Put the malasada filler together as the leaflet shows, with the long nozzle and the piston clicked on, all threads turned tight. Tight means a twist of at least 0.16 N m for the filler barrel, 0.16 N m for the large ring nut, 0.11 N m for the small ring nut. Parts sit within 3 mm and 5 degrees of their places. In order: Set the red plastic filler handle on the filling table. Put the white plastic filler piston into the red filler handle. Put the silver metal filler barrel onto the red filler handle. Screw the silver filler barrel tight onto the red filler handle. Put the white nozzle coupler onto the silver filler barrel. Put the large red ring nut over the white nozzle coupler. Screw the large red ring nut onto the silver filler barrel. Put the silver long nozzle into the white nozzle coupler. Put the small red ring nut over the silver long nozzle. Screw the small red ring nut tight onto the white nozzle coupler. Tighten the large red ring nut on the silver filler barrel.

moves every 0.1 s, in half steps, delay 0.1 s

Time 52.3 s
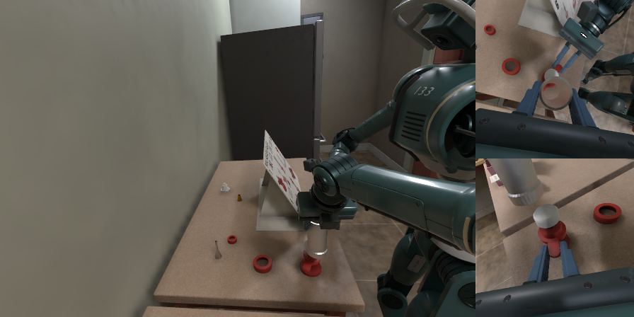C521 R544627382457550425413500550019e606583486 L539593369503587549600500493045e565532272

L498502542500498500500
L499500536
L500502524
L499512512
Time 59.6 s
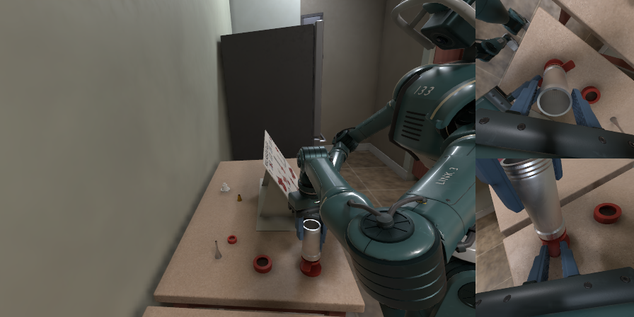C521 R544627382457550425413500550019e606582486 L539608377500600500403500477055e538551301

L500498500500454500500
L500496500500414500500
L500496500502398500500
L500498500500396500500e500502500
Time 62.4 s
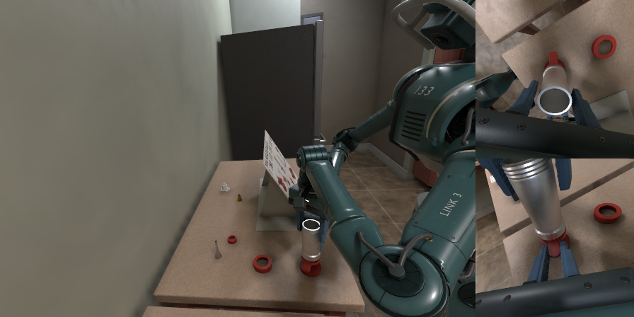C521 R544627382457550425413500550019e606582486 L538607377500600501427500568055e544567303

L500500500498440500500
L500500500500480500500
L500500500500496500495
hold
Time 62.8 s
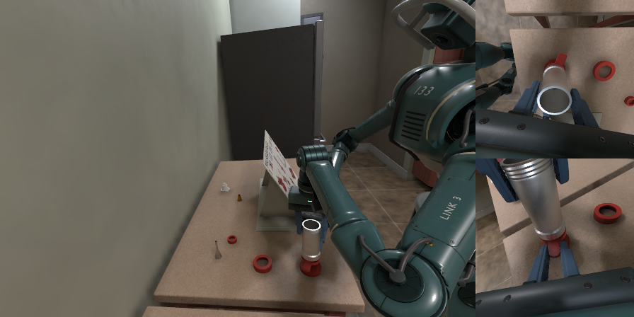C521 R544627382457550425413500550019e606582486 L538607377500600500407500536046e545570304

L500500502500502500495
hold
hold
L500502500500500500500
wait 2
L500502500500546500500
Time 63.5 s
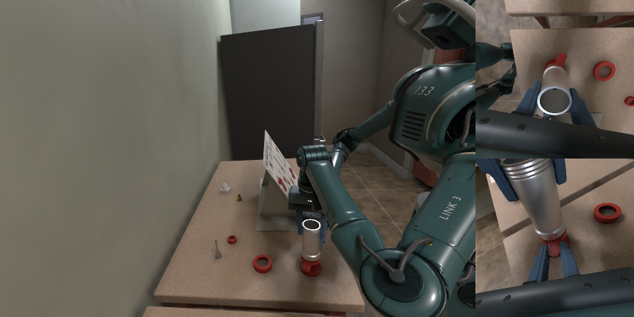C521 R544627382457550425413500550019e606582486 L539607377500600500407500536045e545570304

L500502500500592500500
L500502500500606500500
L500502500500606500500
L500502500500606500500
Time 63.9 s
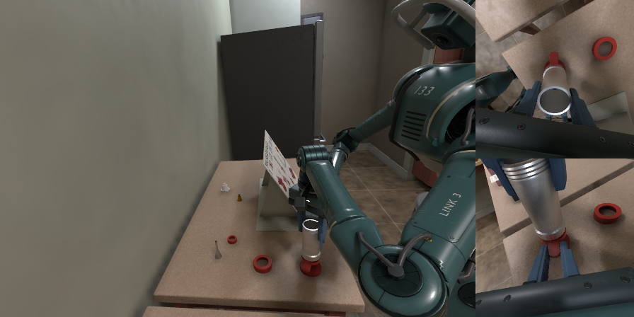C521 R544627382457550425413500550019e606582486 L539607377500600500439500580045e544567303

L500502500500606500500
L500502500500606500500
L500502500500608500500
L500502500500608500500
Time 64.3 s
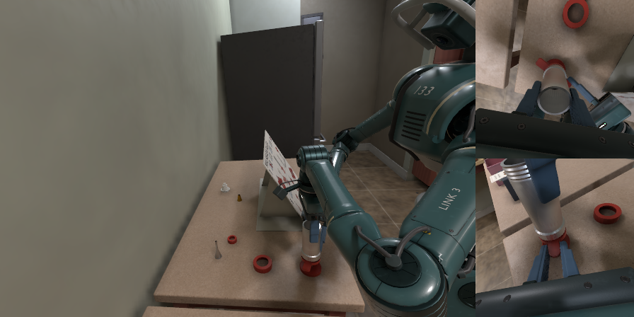C521 R544627382457550425413500550019e606582486 L538607377500600500516500599045e542564302

L500502500500606500500
L500502500500606500500
L500502500500606500500
L500502500500608500500
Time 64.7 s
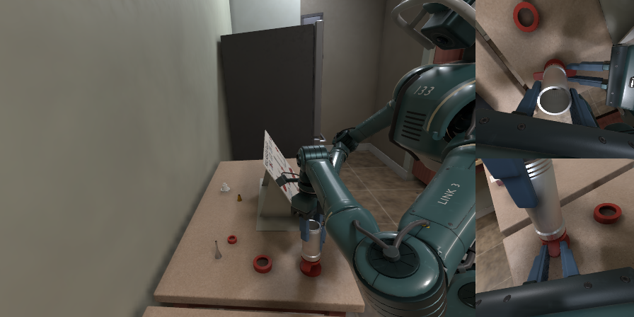C521 R544627382457550425413500550019e606582486 L539607377500600500584500555045e541561302

L500502500500608500500
L500502500500606500500e494482497
L500502500500606498500
L500502500500606498500
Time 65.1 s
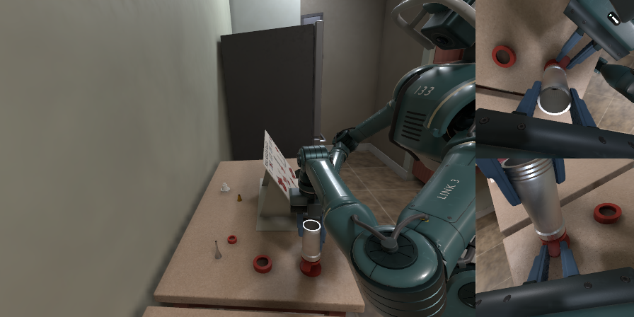C521 R544627382457550425413500550019e606582486 L539607377500600500597500476045e540558301

L500502500500608500500
L500502500500608500500
L500502500500606500500
L500502500500606500500
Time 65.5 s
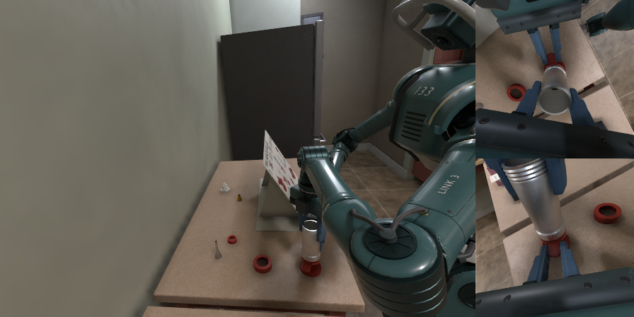C521 R544627382457550425413500550019e606583486 L539607377500600500549500413045e539555301

L500502500500608500500
L498502500500608500500
L498502500500606500500
L500502500500606500500
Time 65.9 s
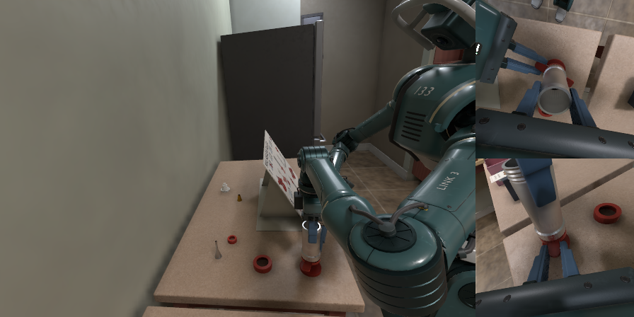C521 R544627382457550425413500550019e606583486 L539607377500600500469500405045e538553301

L500502500500606500500
L500502500500608500500e496486500
L500502502500600500500
L500502502500562500500
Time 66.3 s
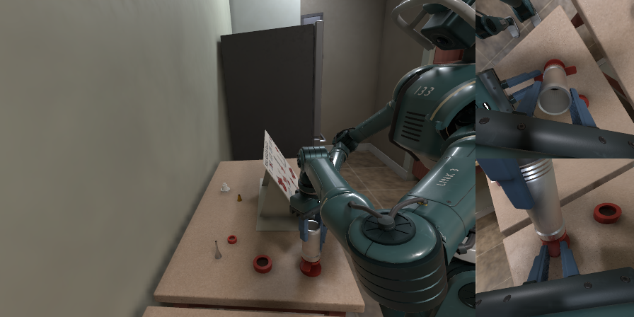C521 R544627382457550425413500550019e606583486 L539607377500600500409500458045e538551301

hold
hold
hold
L500502500500500500510
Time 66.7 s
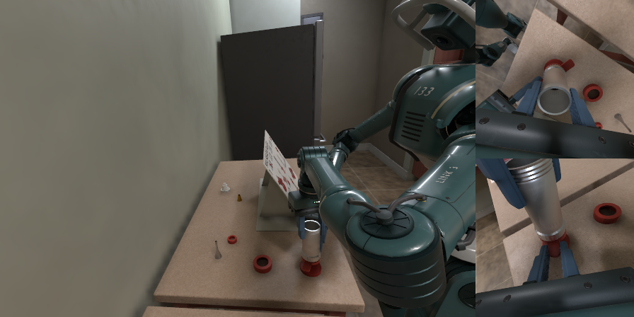C521 R544627382457550425413500550019e606583486 L539607377500600500401500484045e537550301

hold
hold
hold
L498498502500474500500
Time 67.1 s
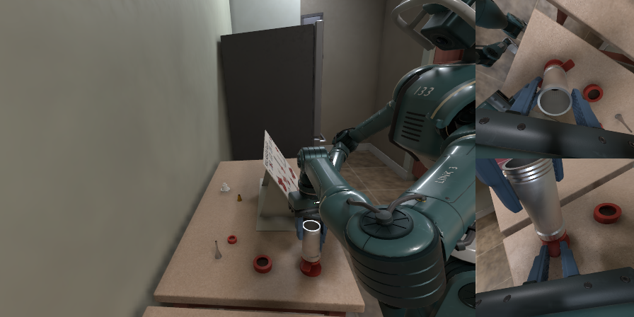C521 R544627382457550425413500550019e606583486 L539608377500600500401500484055e537550301

L500498500500430500500
L500498500500402500500
L500498500502394500500
L500500500502394500500
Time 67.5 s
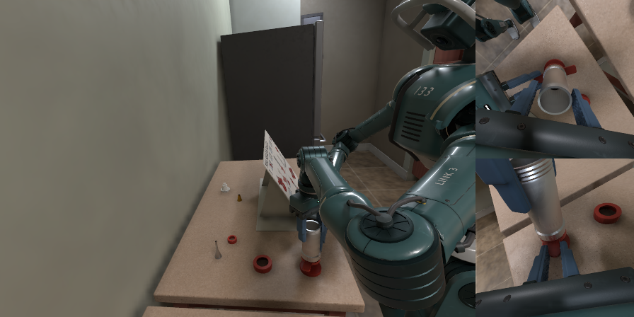C521 R544627382457550425413500550019e606583486 L539607377500600500418500443055e538552301

L500500500500394500500
L500500500500392500500
L500500500500392500500
L500500500500394500500
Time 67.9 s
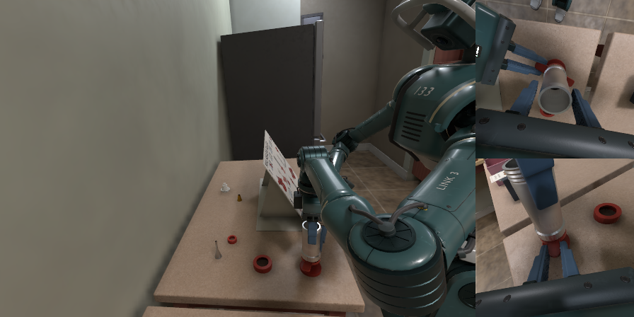C521 R544627382457550425413500550019e606583486 L539607377500600500486500401055e538554301

L500500500500394500500
L500502500500392500500e502504500
L500500500500392500500
L500500500500394500500
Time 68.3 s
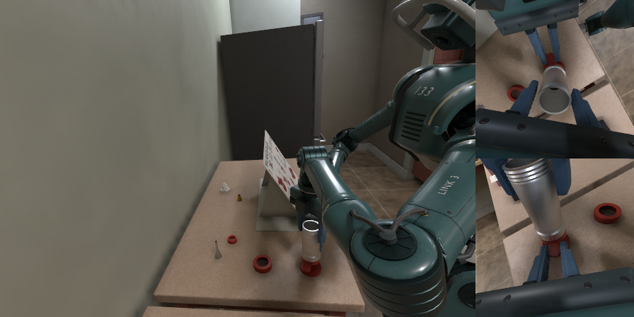C521 R544627382457550425413500550019e606582486 L539607377500600500563500423055e539556301

L500500500500394500500
L498500500500392502500
L500500500500392502500
L500500500502394500500
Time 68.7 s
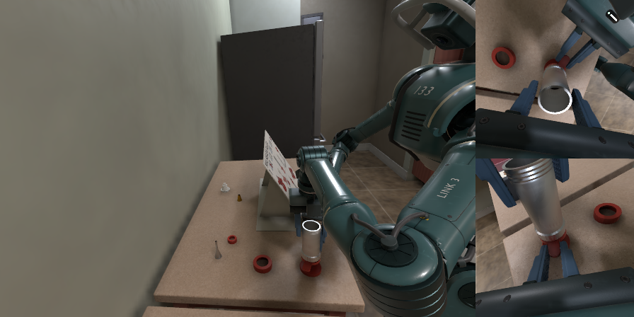C521 R544627382457550425413500550019e606582486 L538607377500600500600500494055e540558301

L500502500500394500500
L500500500500392500500
L500500500500392500500
L500500500500394500500
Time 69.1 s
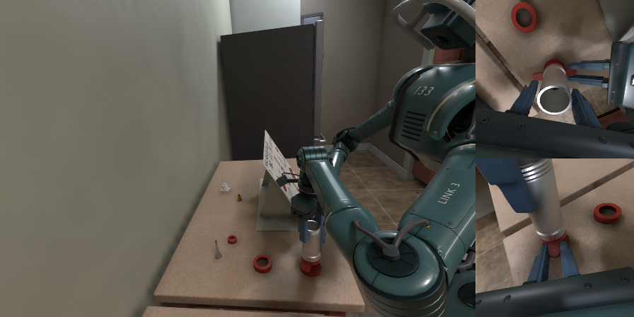C521 R544627382457550425413500550019e606582486 L539607377500600500572500569055e541561302

L500500500500394500500
L500500500500392500500
L500500500500392500500
L500500500500394500500
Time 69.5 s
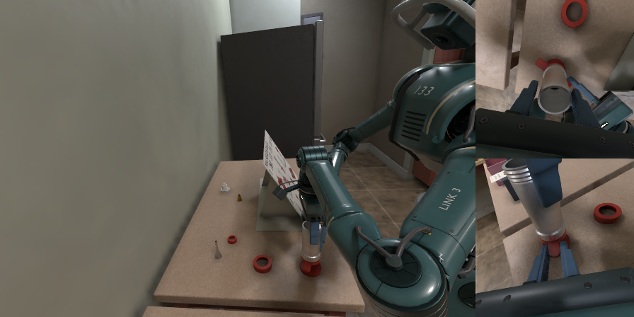C521 R544627382457550425413500550019e606582486 L539607377500600500498500600055e542565302

L500500500500394500500e504510504
L500502500500392500500
L500500500500392500500
L500500500500418500500
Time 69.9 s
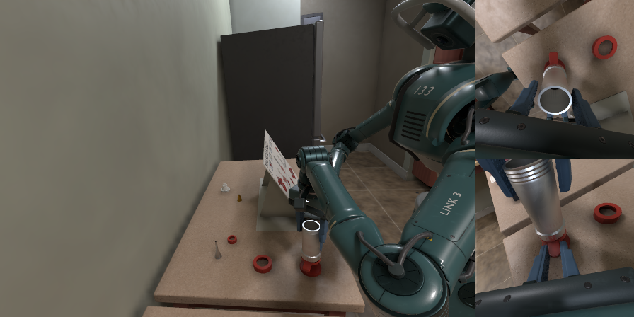C521 R544627382457550425413500550019e606582486 L538607377500600501425500567055e544568303

L500500500500462500500
hold
hold
L500500500500500500495
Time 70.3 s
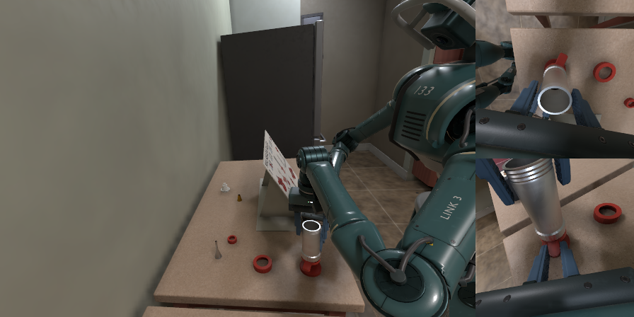C521 R544627382457550425413500550019e606582486 L539607377500600501406500534055e545570303

hold
L500500500500502500495
hold
L500500500500500500495
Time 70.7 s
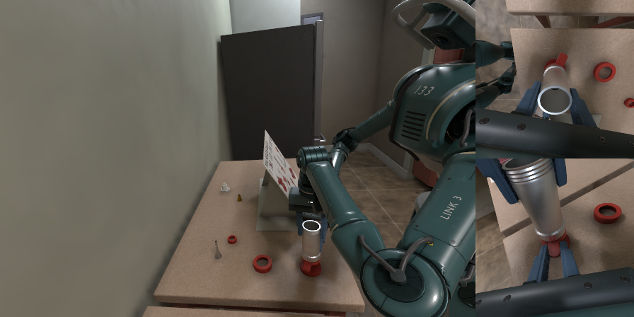C521 R544627382457550425413500550019e606582486 L539607377500600501406500535046e545570303

hold
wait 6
L502500500
hold
hold
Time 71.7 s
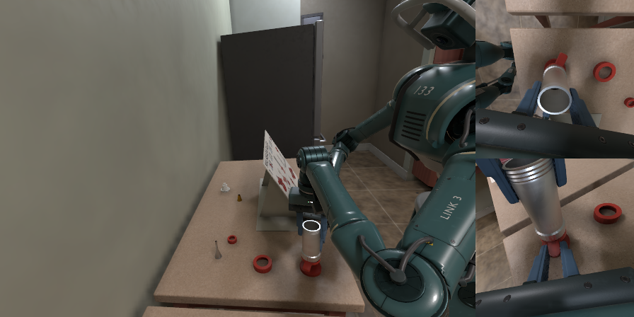C521 R544627382457550425413500550019e606582486 L539607377500600501406500535045e545570303

L500502500498544500500
L500502500498586500500
L500502500500600500500
L500502500500600500500
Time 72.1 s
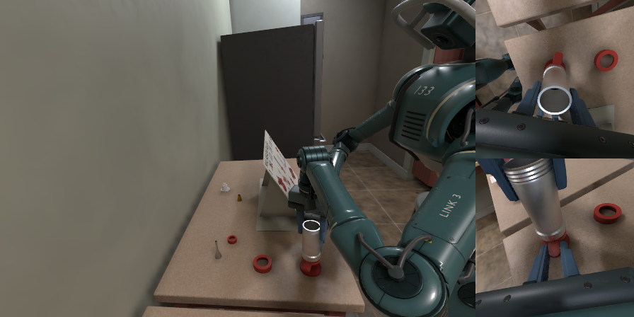C521 R544627382457550425413500550019e606582486 L539607377500600500422500563045e544568303

L500502500500600500500
L500502500500602500500
L502502500500602500500
L502502500500600500500
